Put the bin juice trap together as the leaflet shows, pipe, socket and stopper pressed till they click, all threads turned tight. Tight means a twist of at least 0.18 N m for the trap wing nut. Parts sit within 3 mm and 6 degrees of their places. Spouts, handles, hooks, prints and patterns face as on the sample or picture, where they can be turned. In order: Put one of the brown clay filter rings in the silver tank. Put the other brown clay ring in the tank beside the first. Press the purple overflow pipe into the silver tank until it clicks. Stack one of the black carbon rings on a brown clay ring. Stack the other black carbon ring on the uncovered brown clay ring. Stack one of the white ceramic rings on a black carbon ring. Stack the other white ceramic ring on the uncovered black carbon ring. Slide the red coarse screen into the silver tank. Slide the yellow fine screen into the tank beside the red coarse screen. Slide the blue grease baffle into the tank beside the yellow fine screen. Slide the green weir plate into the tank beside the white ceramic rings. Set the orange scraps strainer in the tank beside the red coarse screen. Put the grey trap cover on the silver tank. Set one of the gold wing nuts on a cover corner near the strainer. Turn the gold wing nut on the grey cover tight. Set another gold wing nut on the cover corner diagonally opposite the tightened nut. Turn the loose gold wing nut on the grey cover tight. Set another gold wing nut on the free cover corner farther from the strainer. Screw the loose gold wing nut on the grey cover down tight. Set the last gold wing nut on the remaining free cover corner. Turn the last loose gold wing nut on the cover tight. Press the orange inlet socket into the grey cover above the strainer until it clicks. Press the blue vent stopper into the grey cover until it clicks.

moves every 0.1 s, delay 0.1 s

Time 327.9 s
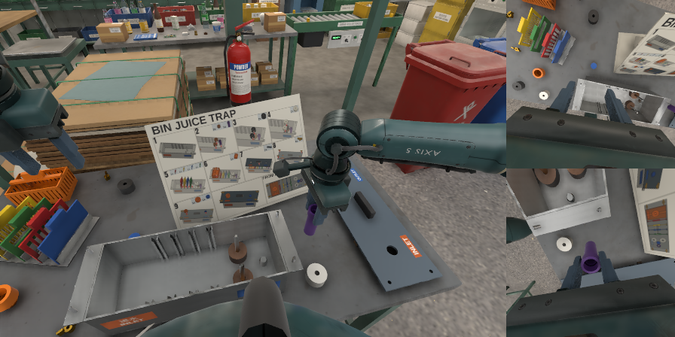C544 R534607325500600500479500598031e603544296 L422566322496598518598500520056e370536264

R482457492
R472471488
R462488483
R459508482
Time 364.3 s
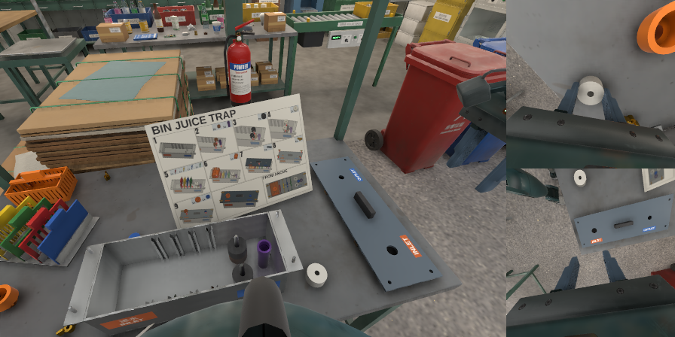C544 R586568314501600500478500597044e631533258 L382640268501600501556499583042e370535211

L510457505500502500500e510494477
L515452507500504499500
L518450509500505499500
L520450511500505500500e504497493
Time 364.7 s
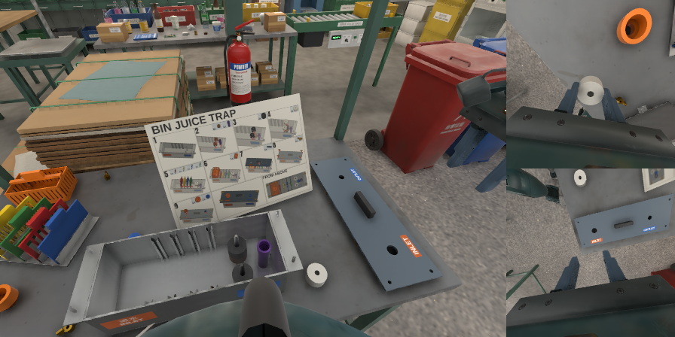C544 R586568314501600500478500597044e631533258 L386623270501600501558498581042e374532203

L524454516500505500500e498504503
L528460521500506500500e491507518
L533470529500508500500e483509536
L536481535500509499500e480511552
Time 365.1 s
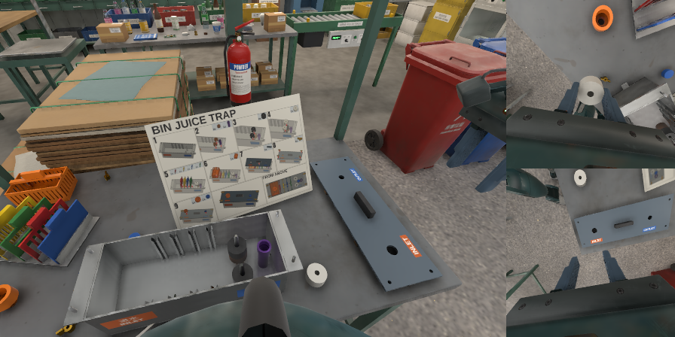C544 R586568314501600500478500597044e631533258 L396603276500600501565499576042e374532205

L538490539500510499500
L538497540500509500500
L539500539500509500500
L540500538500509500500
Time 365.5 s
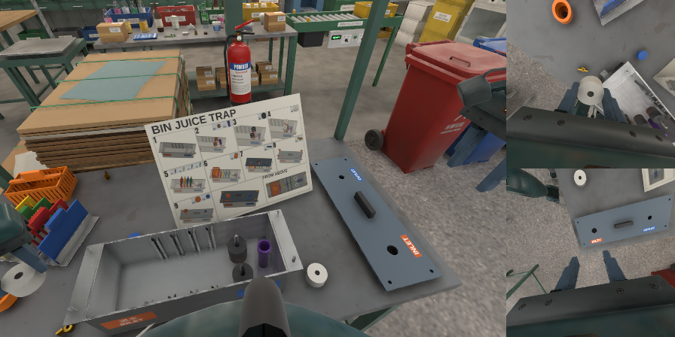C544 R586568314501600500478500597044e631533258 L412597292500600501575499567042e366537231

L542500535501509499500
L545500530501510499500e514507563
L549500523501510500500
L552499517501510500500
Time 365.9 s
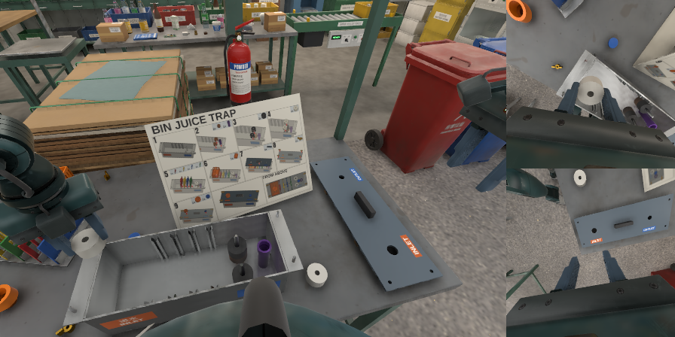C544 R586568314501600500478500597044e631533258 L431597306501600501583499555042e369542261

L554500511500510500500
L554500507500509499500
L554500506500509499500
L554502506500509500500e543503545
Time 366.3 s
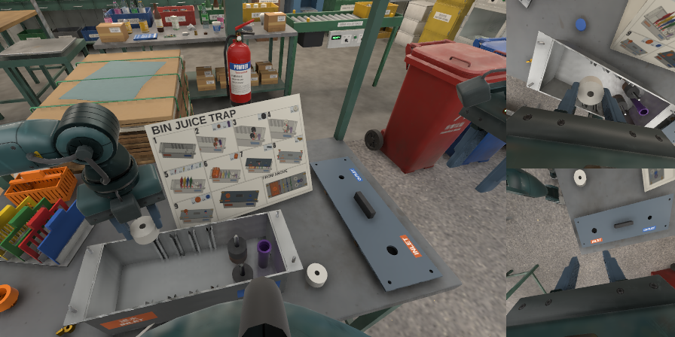C544 R586568314501600500478500597044e631533258 L454597311500600501590499543042e383545285

L553507508500509500500e545503540
L552513510501509499500
L548521511501509499500
L542526513500508499500
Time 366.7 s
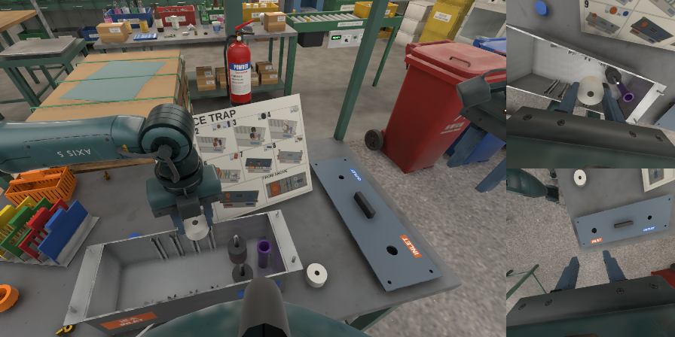C544 R586568314501600500478500597044e631533258 L475599314500600501595500532042e402548303

L533526512500506499500
L522521509500504500500
L510511505501503500500
L502503502
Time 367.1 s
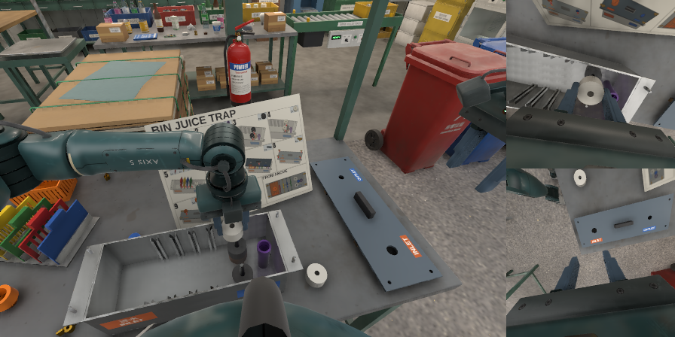C544 R586568314501600500478500597044e631533258 L493611319500600501598500521042e417554309

hold
hold
L500500500
hold
hold
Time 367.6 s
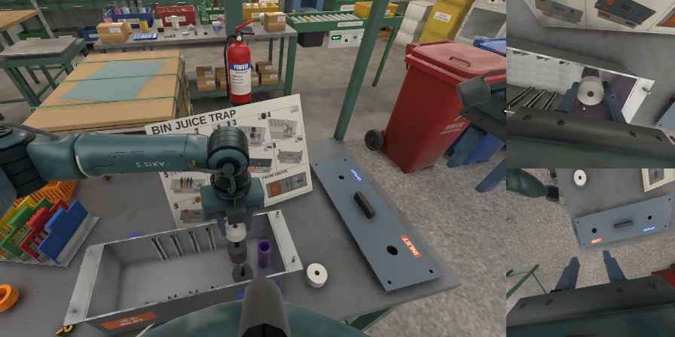C544 R586568314501600500478500597044e631533258 L493611320500600502598499519042e417554309

L500506500499499500500
L500512500
L500514500
L500514499
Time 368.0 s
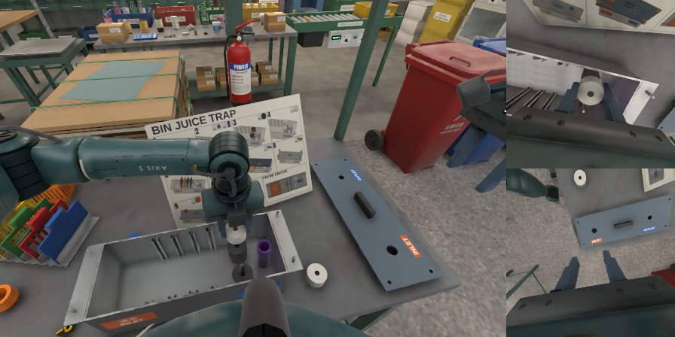C544 R586568314501600500478500597044e631533258 L493615320500600501598500520042e418555309

L500517499
L500520500
L500519500
L500514500
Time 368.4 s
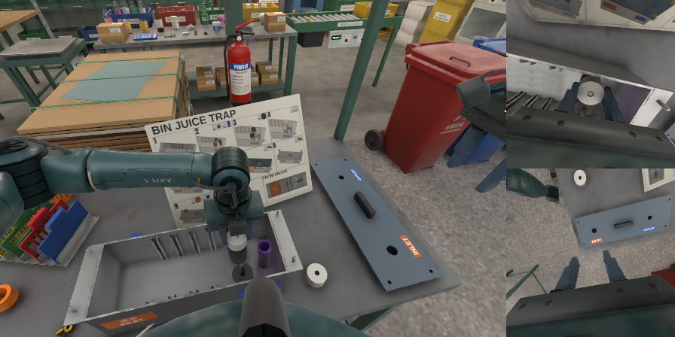C544 R586568314501600500478500597044e631533258 L493622320500600501598499520042e418559308

L500508500
hold
hold
hold
L500501500500500500514
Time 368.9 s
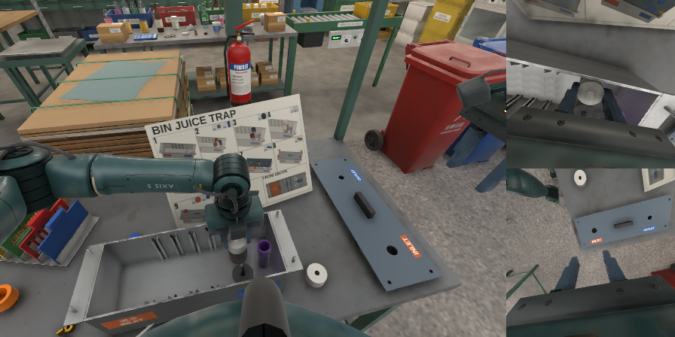C544 R586568314501600500478500597044e631533258 L493625320500600501598499520042e418561308

hold
hold
hold
hold
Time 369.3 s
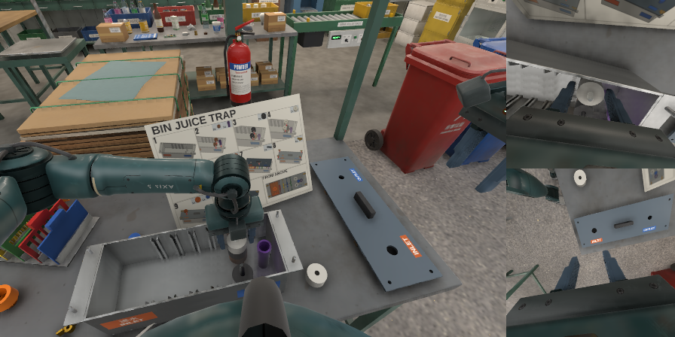C544 R586568314501600500478500597044e631533258 L493625320500600501598499520056e418561308

hold
L500492500
L500477501
L497463501
L492454500
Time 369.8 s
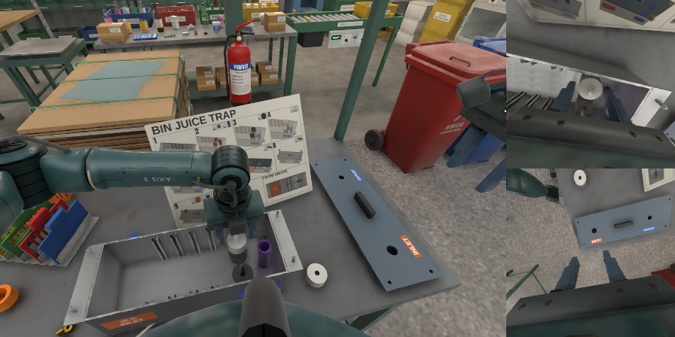C544 R586568314501600500478500597044e631533258 L493619320500600501598499520056e418559308

L487450500
L481450501
L477451501
L476451500
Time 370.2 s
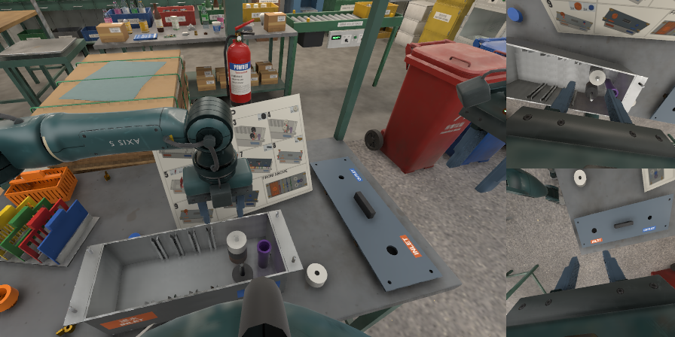C544 R586568314501600500478500597044e631533258 L486597320500600501598499520056e412548308

L477451500
L476452501
L470457501e477477485
L462464501e471474478
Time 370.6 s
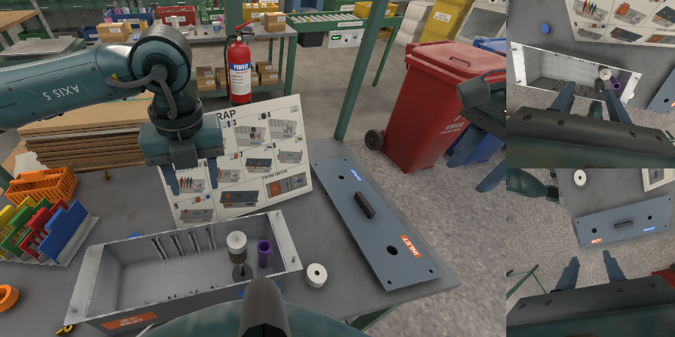C544 R586568314501600500478500597044e631533258 L476576320500600501598500520056e403538304

L455474501e466482472
L450487500e465494468
L446496500
L445499501
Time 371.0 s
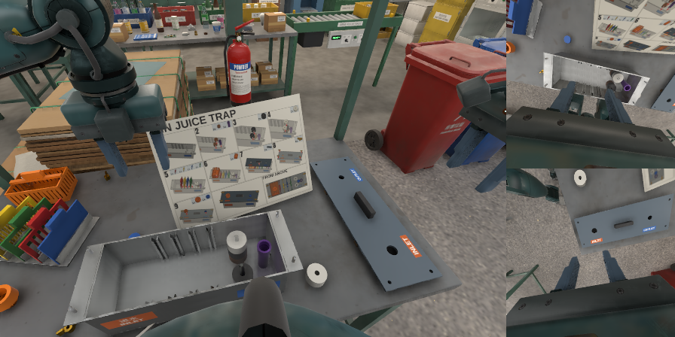C544 R586568314501600500478500597044e631533258 L455566321500600501598500520056e389531293

L445501501
L446501500
L452501500
L462500501
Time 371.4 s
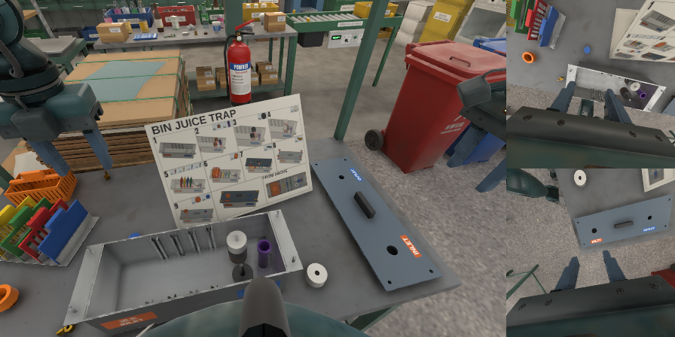C544 R586568314501600500478500597044e631533258 L432567321500600501598500520056e376534276

L476500501500500500500
L490500500
hold
hold
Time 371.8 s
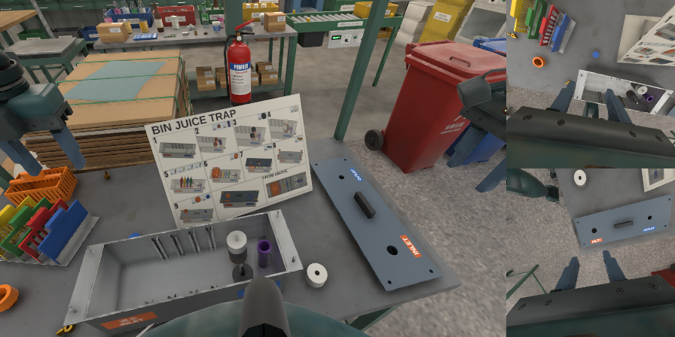C544 R586568314501600500478500597044e631533258 L423567322500600501598500520056e372535269

hold
L500500500
B499501499
B498505496
B496511491
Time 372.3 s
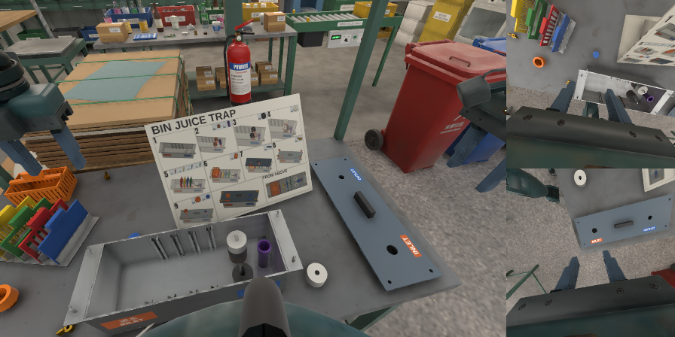C544 R586568314501600500478500597044e631533258 L423567322500600501598500520056e372535269

B494517486
B492522482
B491526478
B490530475
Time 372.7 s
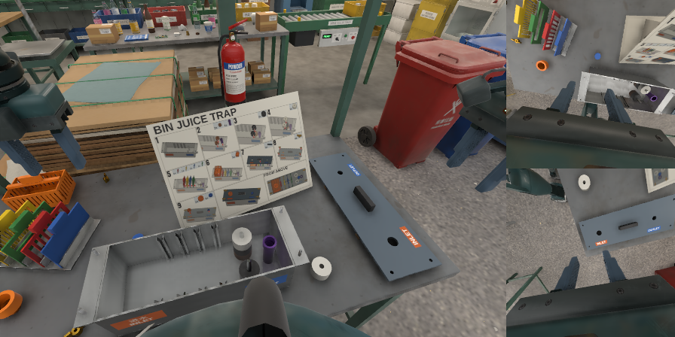C544 R586568314501600500478500597044e632533260 L423567322500600501598500520056e373535268

B490533473
B489535471
B488536470
B488535471
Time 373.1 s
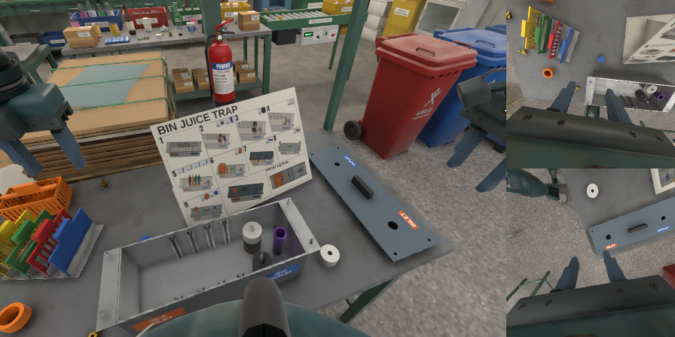C544 R586568314501600500478500597044e633533260 L423567322500600501598500520056e374535268

B489535471
B489533472
B490530475
B491526479
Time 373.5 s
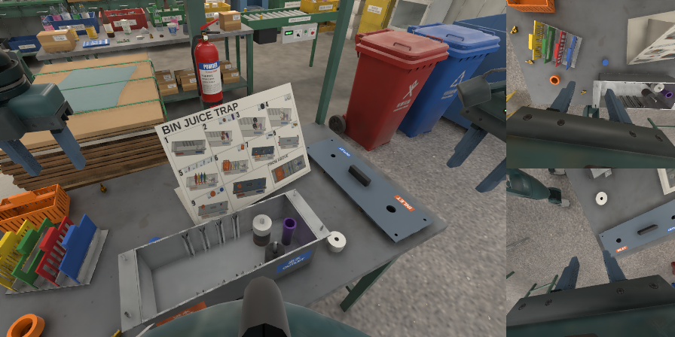C544 R586568314501600500478500597044e633533260 L423567322500600501598500520056e374535268

B493521483
B495516486
B497511490
B498505496
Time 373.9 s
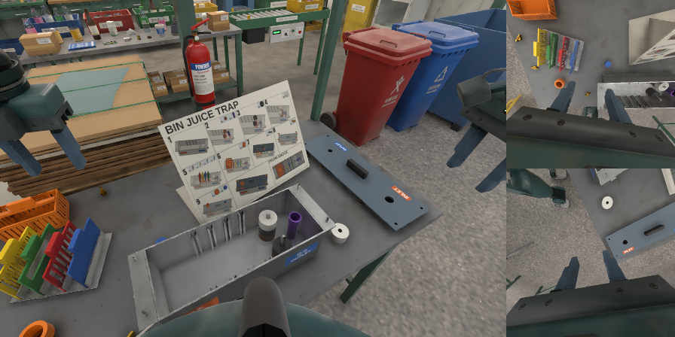C544 R586568314501600500478500597044e632533259 L423567322500600501598500520056e373535269

hold
hold
hold
hold
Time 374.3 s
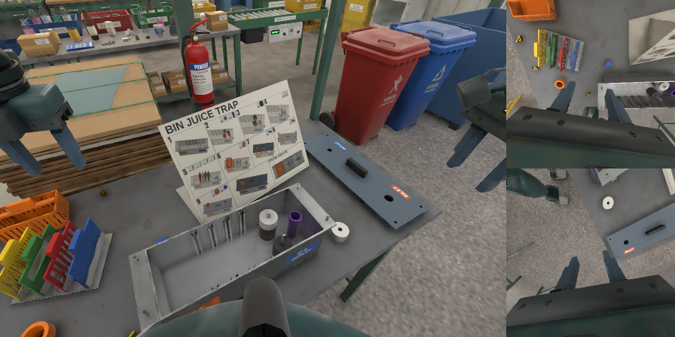C544 R586568314501600500478500597044e631533258 L423566322500600501598500520056e372535269

hold
hold
R495511504500499501522
R489523508499497502500
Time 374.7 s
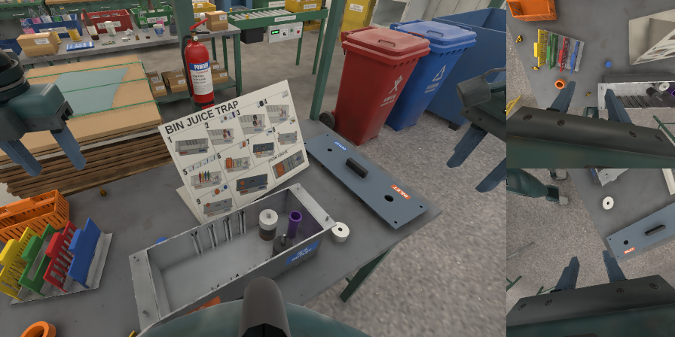C544 R586568315501600500478500597044e631533258 L423567322500600501598500520056e372535269

R484533511499495503500
R481539513499495503500
R479542513499494504500
R479542514499494504500
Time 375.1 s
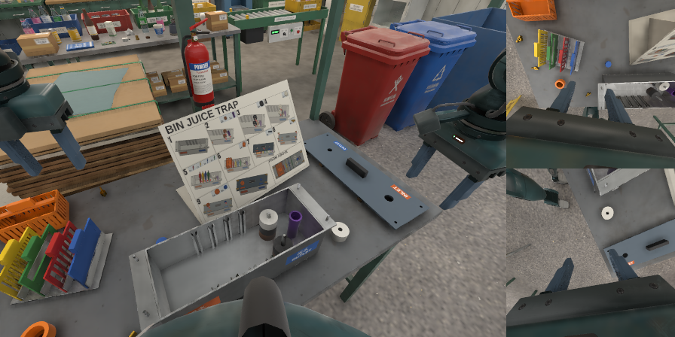C544 R578584320496600498471501596066e629537263 L423567322500600501598500520056e372535269

R479543514499494504500
R479543514499494504500
R479542514499494504500e488511520
R479542514499495503500e486514520
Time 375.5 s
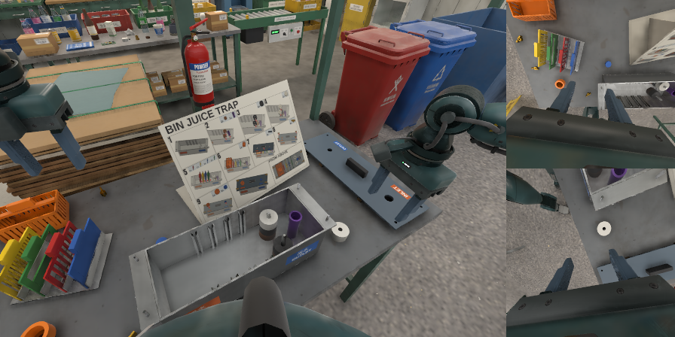C544 R569602325491599495462501592066e625543271 L423566322500600501598500520056e372535269

R480540513499495503500e485517519
R481540512499495504500e484518518
R485533510499496503500e486515515
R489522508500497502500
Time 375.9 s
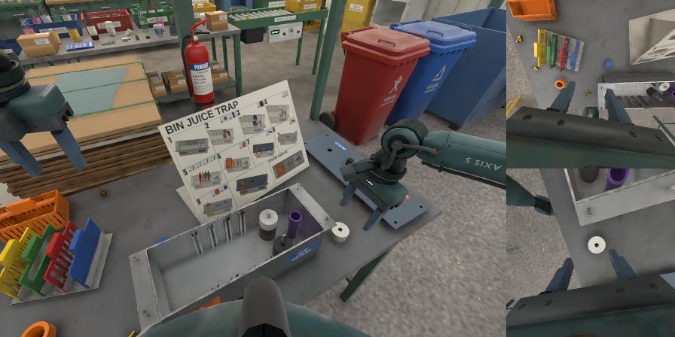C544 R561620331486599492455501589066e619550280 L423567322500600501598500520056e372535269

R494511504500498501500
R498503501
hold
hold
hold
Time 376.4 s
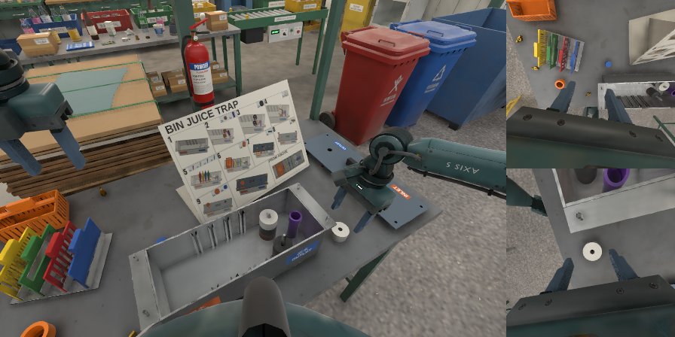C544 R558624333485598491453501588066e616553283 L423566322500600501598500520056e373535269

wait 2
R500511500
R499522500
R499530500
R499531501
